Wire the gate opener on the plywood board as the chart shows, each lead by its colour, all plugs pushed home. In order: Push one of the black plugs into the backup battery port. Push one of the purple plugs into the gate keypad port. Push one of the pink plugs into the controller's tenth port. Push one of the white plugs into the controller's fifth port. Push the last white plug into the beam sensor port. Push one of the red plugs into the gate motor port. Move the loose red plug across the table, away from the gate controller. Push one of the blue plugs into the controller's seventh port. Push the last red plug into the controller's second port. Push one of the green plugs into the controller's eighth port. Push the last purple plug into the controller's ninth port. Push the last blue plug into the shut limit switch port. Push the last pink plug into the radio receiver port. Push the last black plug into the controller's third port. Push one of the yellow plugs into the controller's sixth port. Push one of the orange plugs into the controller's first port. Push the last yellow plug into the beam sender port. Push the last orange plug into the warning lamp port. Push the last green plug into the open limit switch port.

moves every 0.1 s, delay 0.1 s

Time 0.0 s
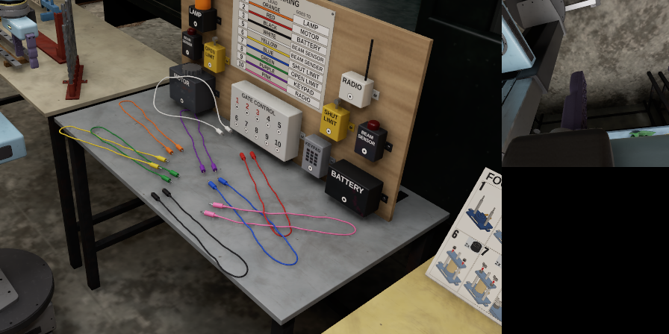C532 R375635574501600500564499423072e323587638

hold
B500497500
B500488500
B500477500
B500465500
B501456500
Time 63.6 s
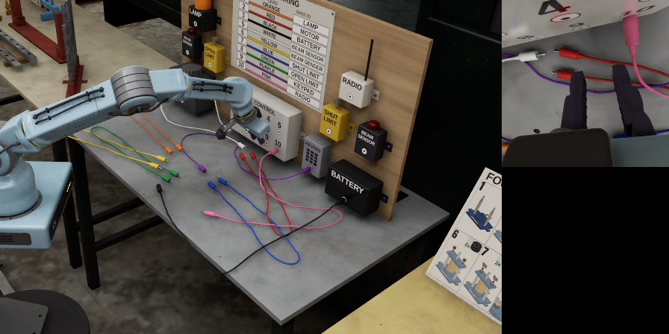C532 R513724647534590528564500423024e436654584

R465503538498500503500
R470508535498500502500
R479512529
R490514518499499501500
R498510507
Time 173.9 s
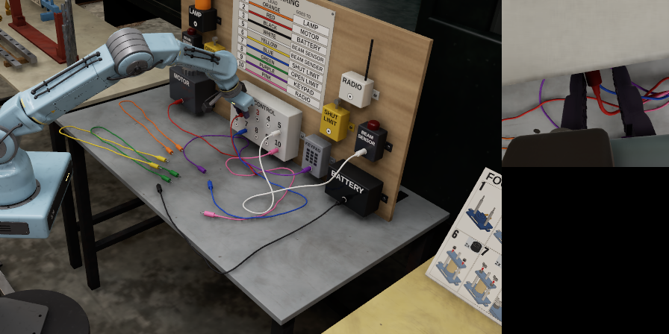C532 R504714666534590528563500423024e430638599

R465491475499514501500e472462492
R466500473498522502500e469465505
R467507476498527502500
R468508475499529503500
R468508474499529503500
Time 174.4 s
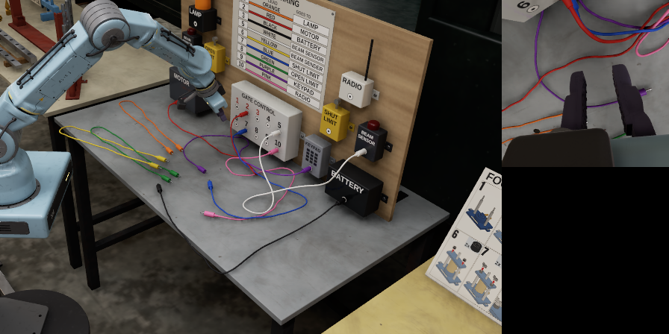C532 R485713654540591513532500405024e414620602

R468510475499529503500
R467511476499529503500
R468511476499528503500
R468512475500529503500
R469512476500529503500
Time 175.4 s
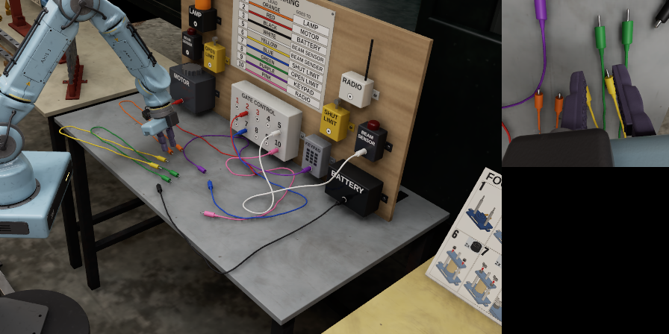C532 R453728628527594480440500420024e399614614

hold
hold
hold
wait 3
R500500501
hold
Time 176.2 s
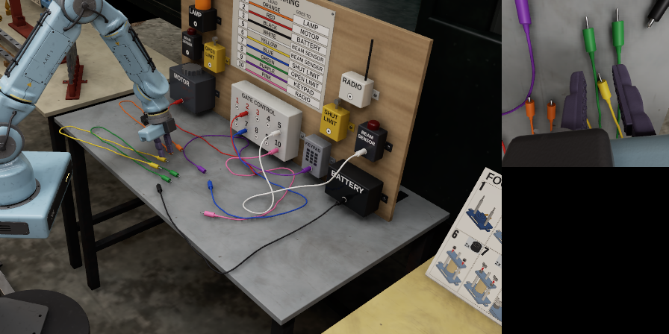C532 R453730627526594480440500420024e400614614

hold
hold
R502507499499501499500
R505515498498501497500
R508522498496502494500
R509526496495503493500
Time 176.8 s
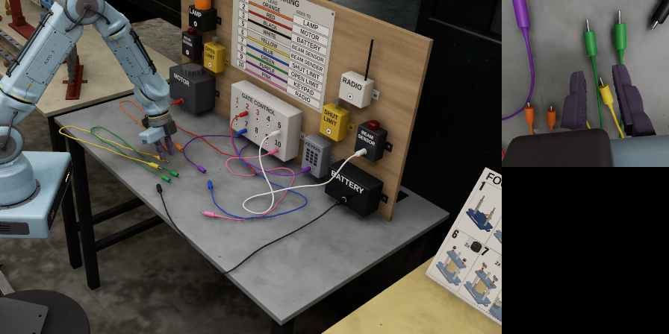C532 R454734627529593478439500421024e402619622

R508526496496502495500
R507522496498501497500
R505514497
R503508498
R501504499
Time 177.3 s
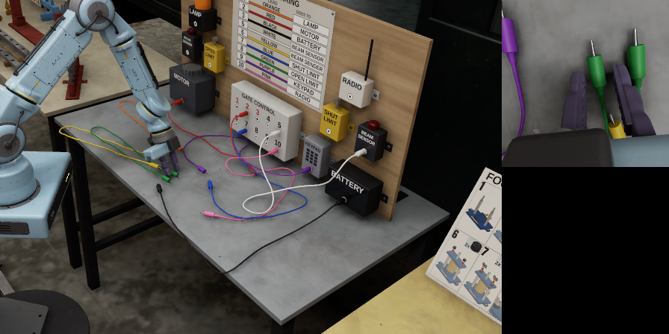C532 R458746625534590472436500423024e404628633

hold
hold
R501501499499500500476
hold
hold
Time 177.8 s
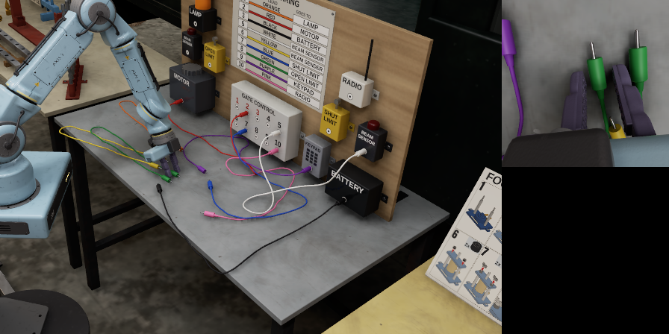C532 R458746625534590472436500423021e404628633

hold
hold
hold
hold
hold
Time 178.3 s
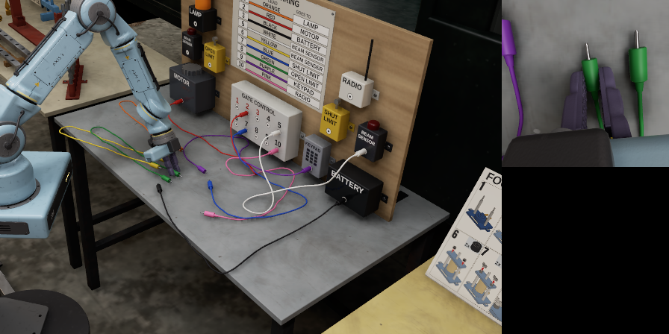C532 R458746625534590472436500423012e404628633

hold
hold
R501493500
R504482502500499500500
R513469506501492500500
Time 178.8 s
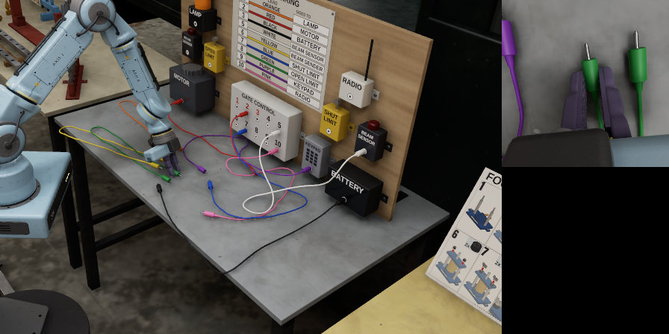C532 R458744625534590472437500423012e403625630

R523462510500484500500
R529465513500477501500
R532473515500472501500
R535478516501469500500
R535480517501468500500
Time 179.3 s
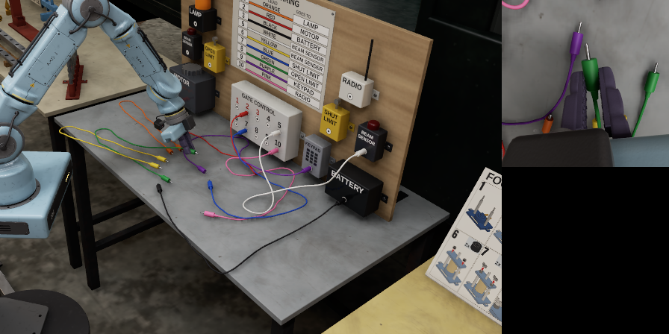C532 R472726631541590487471499404012e406618612

R535483517501469500500
R535486517501470500500
R535488518500470500500
R534490517500471500500
R535494518501471500500e535531463
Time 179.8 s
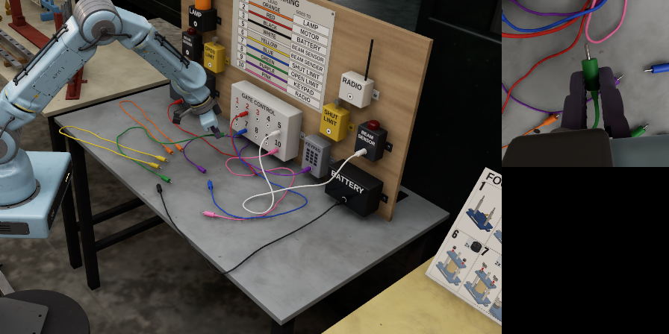C532 R492717640542590511528499404012e420624593

R535498517501472500500e538540467
R536507516501476500500
R533522516501486500500
R526530514501494500500
R514526509
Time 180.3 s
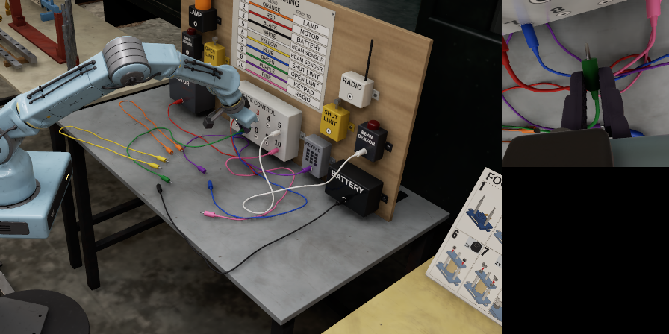C532 R511722648534590528563500422012e437647585

R504517504
hold
hold
hold
R500501500
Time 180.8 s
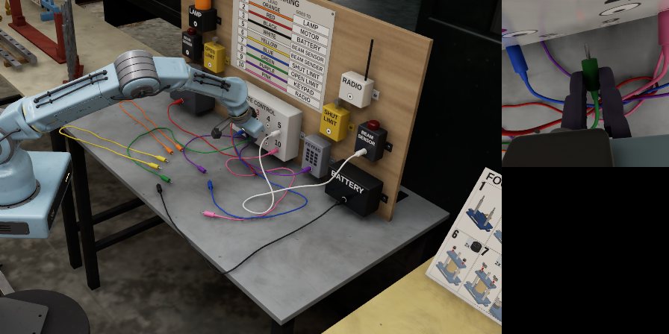C532 R513727649534590528564500423012e438650587

hold
R498502502
R496505505
R495508509499499501500
R493511512498499502500
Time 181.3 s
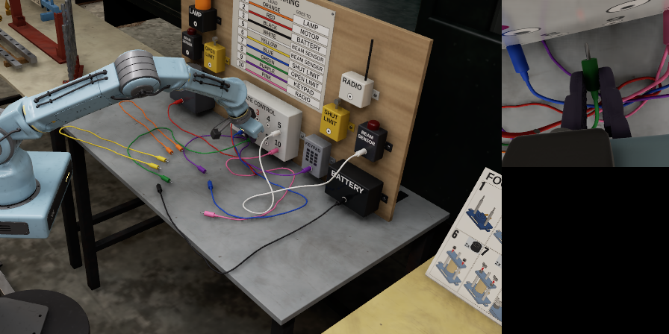C532 R512729651534590528564500423012e439651589

R494510512
R497507510
R501503507
R504501505
R505500505
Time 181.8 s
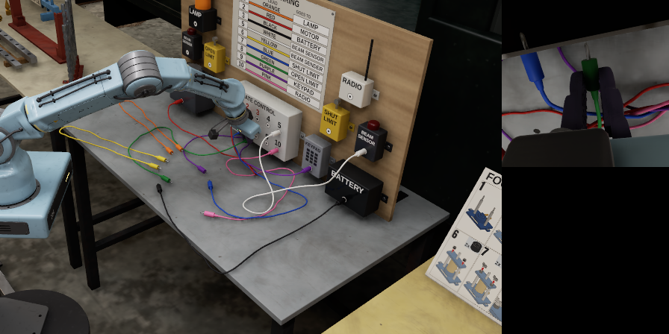C532 R511733656532591527564500423012e439653593

R506500506
R508500508500500500500
R511500510
R514501512
R516501514
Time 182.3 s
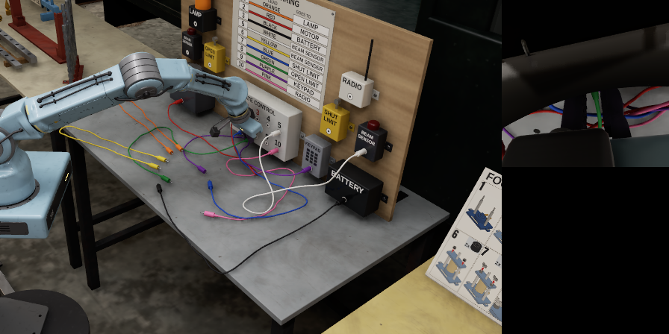C532 R511733656529593524563501422012e440656596

R513501511
R502503501
R498502499
R498502499
hold
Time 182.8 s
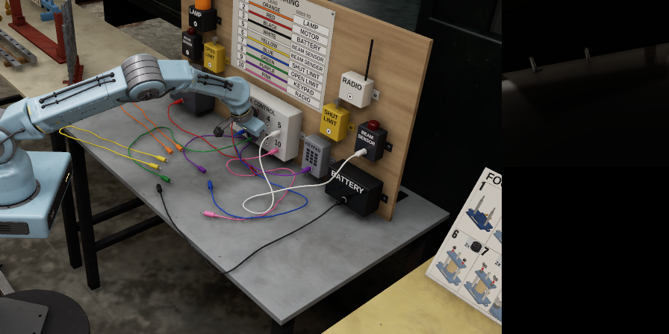C532 R514732659532591527564500423012e440656596

hold
R500500500500500500500
hold
hold
hold
R500500500500500500512
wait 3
R499499498
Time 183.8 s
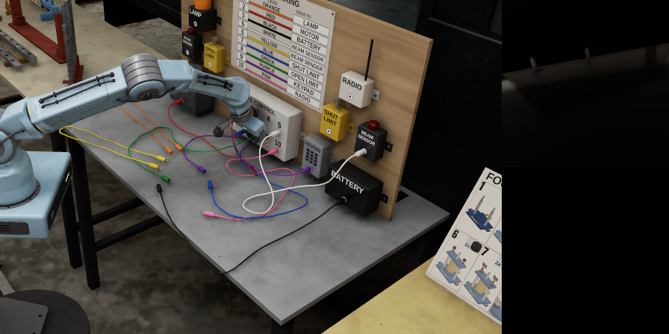C532 R514732659532591527564500423024e440656596

R494494495
R487486490499502501500
R478475483499508501500
R473470478499516501500
R474471477499524501500
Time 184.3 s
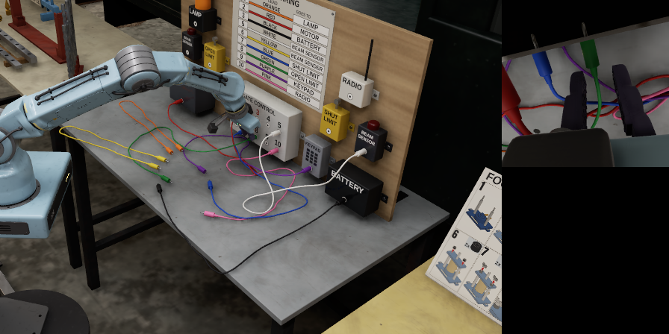C532 R507725653534591523557500418024e433641592

R477477479499529502500
R478479480499531502500
R476480481499532502500
R472483483499533502500e472475513
R469488485499532502500
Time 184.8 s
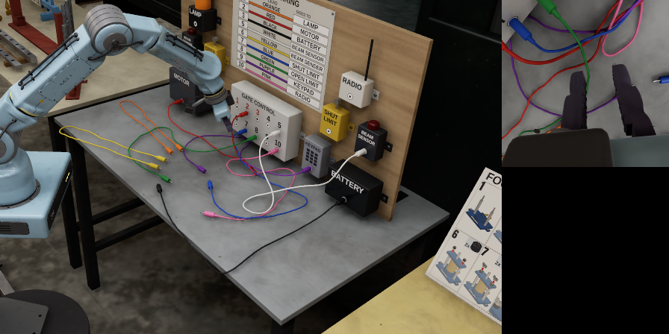C532 R493712642538592502504500400024e417622599

R466495489500532502500
R466503493500532502476
R473516495500533502500
R482528495500532502500
R489537495500529502500
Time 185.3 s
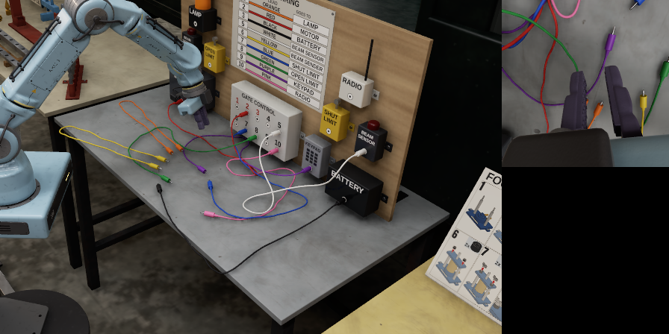C532 R477715638530594482446501416006e410619609

R494536495501524502500
R498528497501514501500
R501519499
R500509500
R500503500500500500500
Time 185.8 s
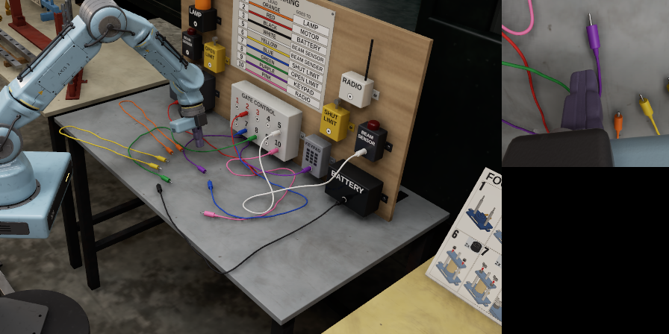C532 R475730636521595475424500435000e415626615

hold
R500500500
R501501499500500500523
R502507498498500499500
R503514496497500497500
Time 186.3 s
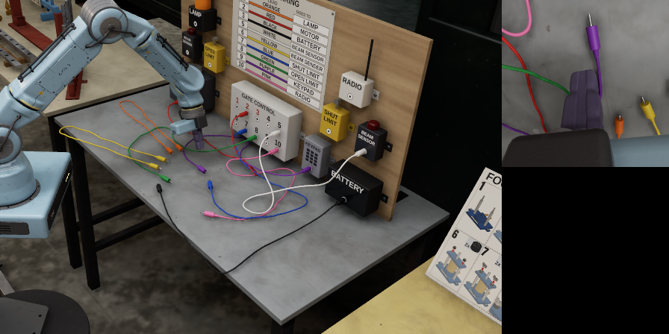C532 R475731635522594474424500435005e415627616

R505522493495500495500
R506526490494500494500e507517517
R506525492495500496500
R505521493
R504514496
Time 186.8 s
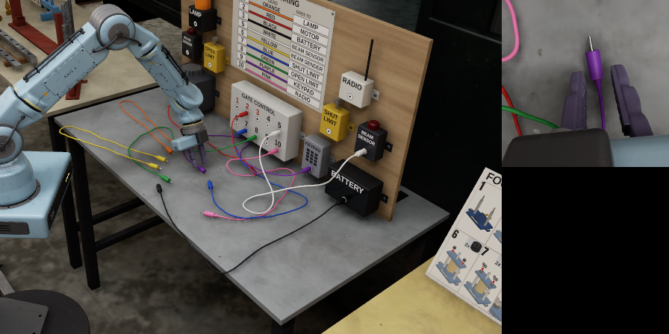C532 R478744631528590467424500435023e419635623

R502508497
hold
hold
R500501500499500500477
hold
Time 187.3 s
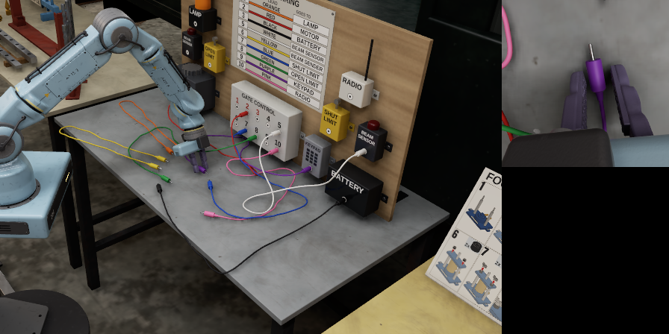C532 R479746631528590466424500435023e420636623

R500501500500500500500
hold
hold
hold
hold
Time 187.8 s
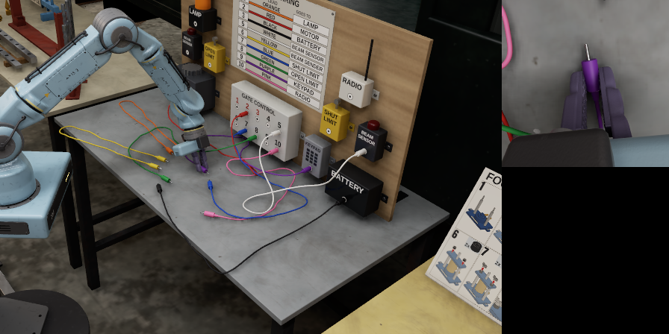C532 R479746631529590466424500435012e420636623

hold
R501493500
R502483501500498501500
R507472503499491502500
R512466505497484503500
R514469507495477504500
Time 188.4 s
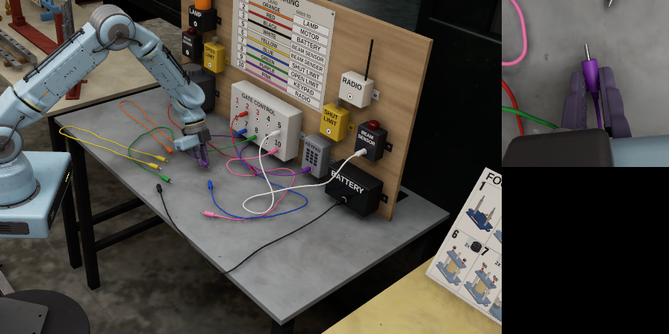C532 R481737631530590468430497428012e417631619

R515476507494473504500
R517480507493471503500
R518482508493471503500
R519483510493471502500
R520485509493471501500
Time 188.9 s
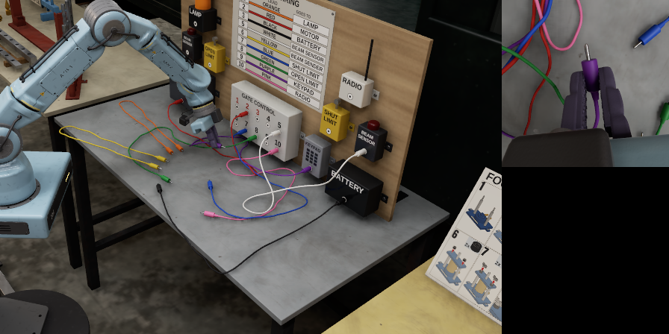C532 R490724635539589475476483404012e417628613

R521486510492470500500
R523487510492471499500
R523488510493471499500
R524491509493471498500e510505486
R526494509493471497500
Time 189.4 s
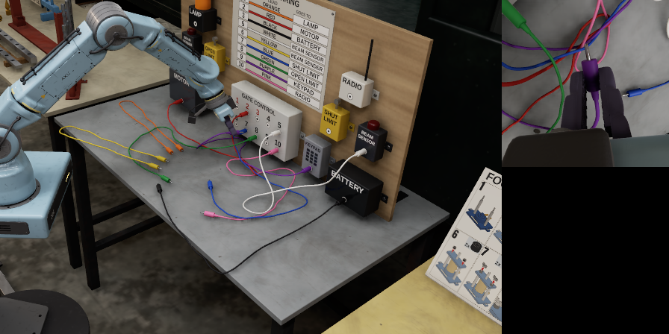C532 R502717640550585487530469410012e421629608

R528500508494472496500
R530513503496480497500
R532524498498489498500
R523525497500496499500
R511518497
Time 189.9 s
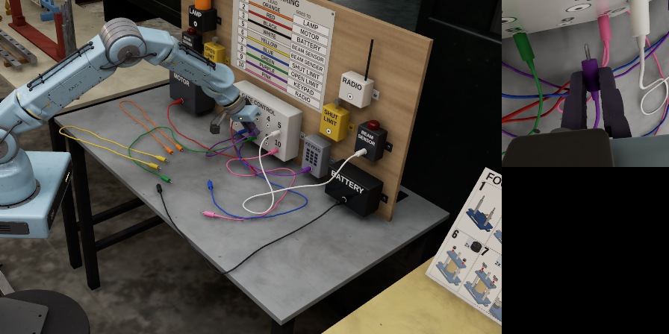C532 R518722642557582499559459430012e431641604

R503509498
R501503499500500500500
hold
R500500500
hold
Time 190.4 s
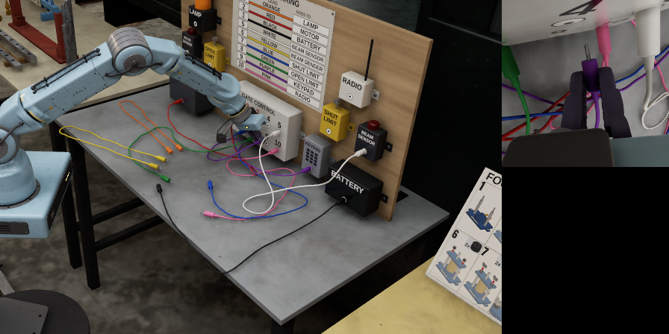C532 R520726641557582500558459430012e432642604

hold
R499504502
R498508505
R497513507
R497515508500500499500
R498513509
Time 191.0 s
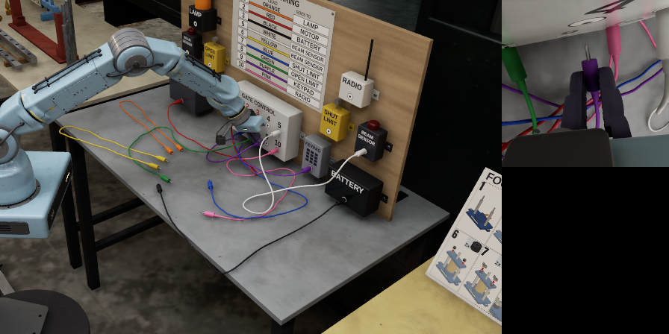C532 R519730643557582500558459430012e432645607

R500509507
R503504505
R504502505
R505501506
R507500506
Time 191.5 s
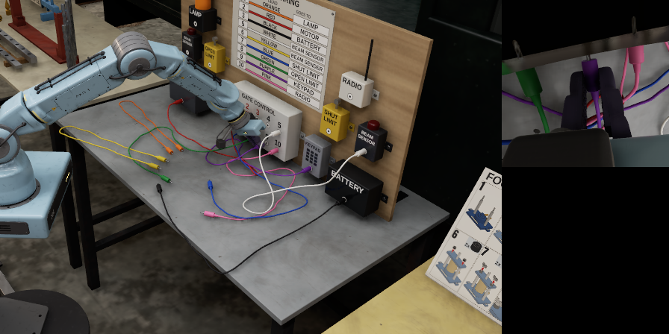C532 R520733647558582500558459430012e433648610

R508501506
R508501506
R509501507
R509501506
R504501503
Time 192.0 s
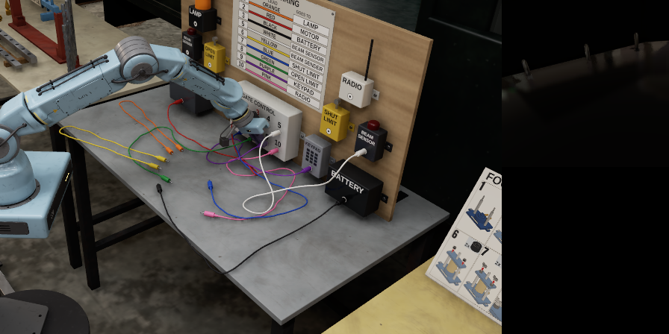C532 R522733649557582499558459430012e435651610

R501501500
hold
hold
R501500500501500500512
hold
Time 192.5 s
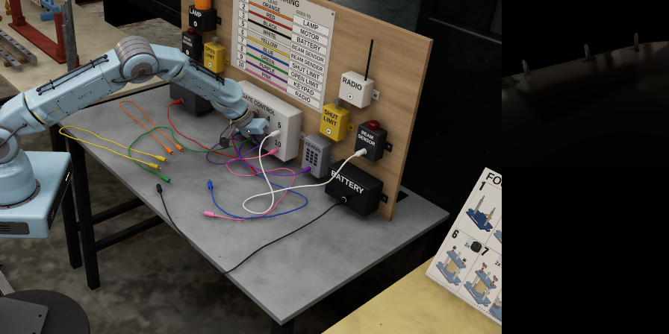C532 R522733649558582500558459430012e434650610

hold
hold
R499499499
R494495498
R487489496500499500500
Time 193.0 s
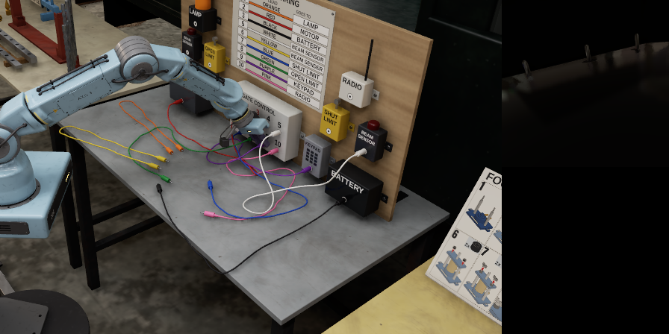C532 R522733649557582500558460429024e434649610

R474482491500495502500e487470484
R466479485501491504500
R468484478503486506500e488468462
R475493473504481508500e496480452
R480498470503480509500e503492442
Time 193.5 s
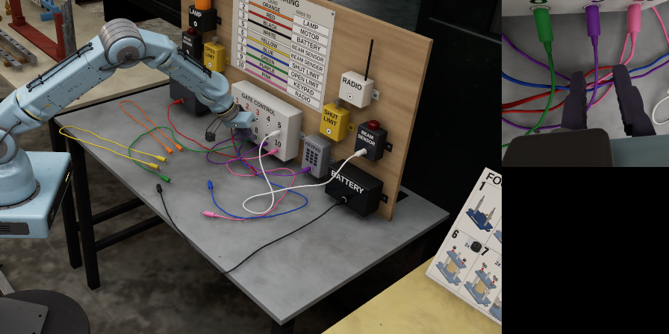C532 R507725641551585512572465440024e427633594

R482498471503480509500e506502436
R482499471502479509500e507510433
R482500467502478510500e506516433
R481500465501477511500e503520437
R479500462500475511500
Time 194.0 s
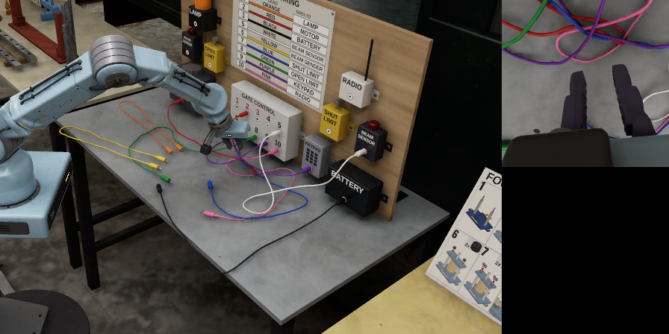C532 R497724625528591530594481472024e429638560

R478501460499473511500
R479504459498475510500
R479509460498478509500
R483511470498485507500
R490513485
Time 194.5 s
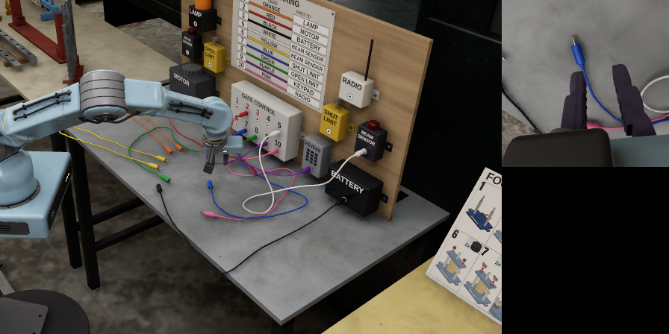C532 R485727603497594533599498515024e427646542

R495511496500498501500
hold
hold
R500501500
R499507502503500501500
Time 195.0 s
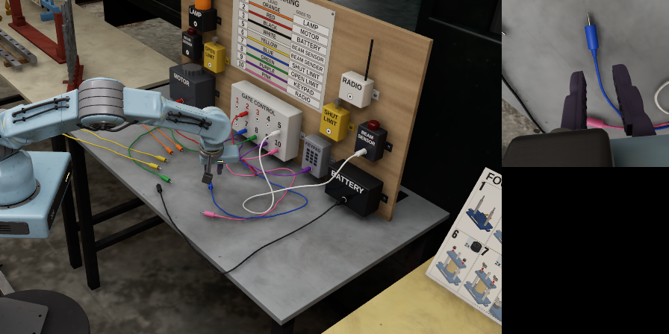C532 R483730601494595532598500518024e427647541

R498514505507501502500
R498521508513502503500
R498525511517502503500
R498526509513501502500
R498522508507500501500
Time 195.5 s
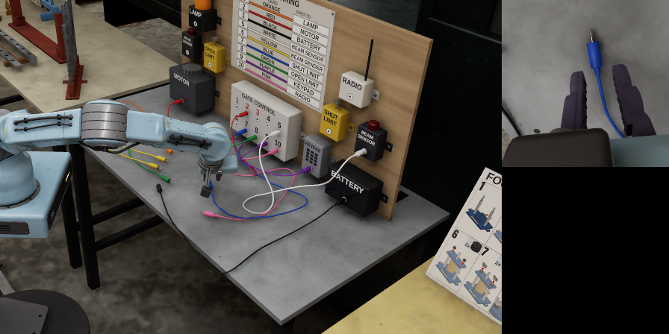C532 R482740605492586551599500516024e430663532

R499514506
R500508503500500501476
R500504502
hold
R498502500500500500500
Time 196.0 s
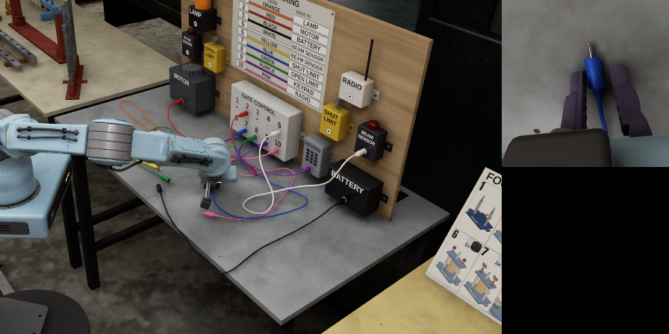C532 R482746607491584553599500516015e432666532

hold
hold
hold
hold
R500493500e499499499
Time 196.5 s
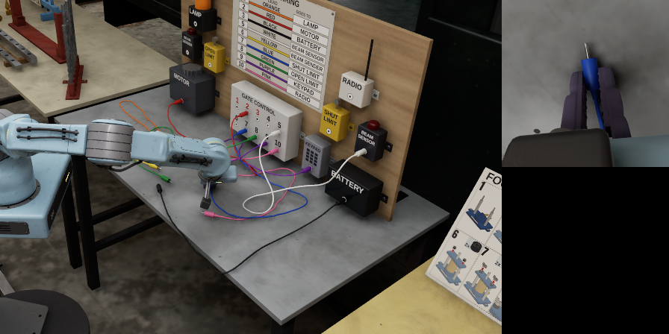C532 R482746607492584554599499516012e431666532

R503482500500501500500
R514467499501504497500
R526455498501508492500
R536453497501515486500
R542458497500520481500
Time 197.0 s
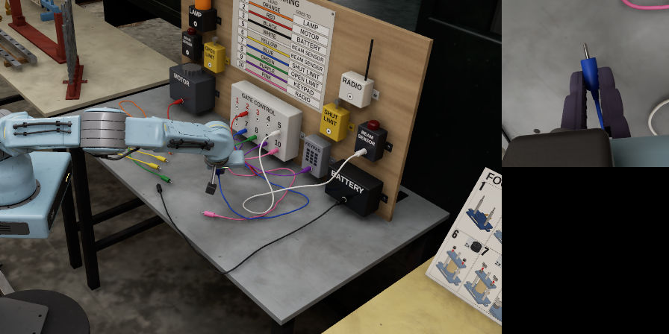C532 R492727606509583554599488503013e427656533

R546463496498522479500
R548465496497523478500
R545469495496521480500
R542472494495519482500
R538476494494517484500e497470553
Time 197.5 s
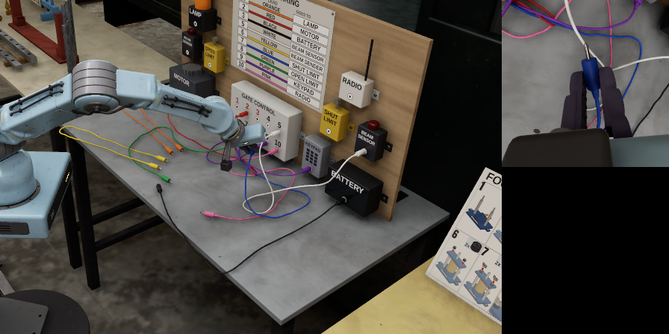C532 R517709603557574536582452468012e423635551

R529481496494514488500e498479549
R525484496495512490500e498484549
R523486497495511491500e499488551
R523486497495511491500
R524486497494510492500
